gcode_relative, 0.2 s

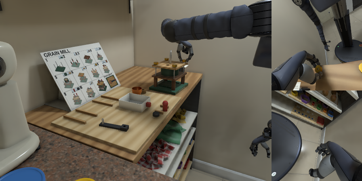R 96 -290 487, -37 0 -93, 93 0 -37, 60, tips 15 9 125, 21 84 126, 4 85 125, -12 85 122, -28 87 109. L 531 -13 1071, 0 -1 -100, 74 67 -1, 20, tips 17 -29 124, 24 -64 125, 6 -64 125, -10 -43 56, -22 -42 51. Camera -155 956 1308, 71 -61 -35, -65 -76 -1

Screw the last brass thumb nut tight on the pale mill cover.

T1 G91 G1 X-0.1 Y0.0 Z0.0 A0.0 B0.0 C0.0 S60.1
T2 G91 G1 X0.0 Y-0.3 Z-0.3 A-0.1 B0.1 C-0.4 S22.5
T2 M100 (thumb) -0.1 4.8 1.1
T2 M100 (index) 0.4 -3.2 0.6
T2 M100 (middle) 0.0 -3.3 0.5
T2 M100 (ring) 0.1 1.2 0.4
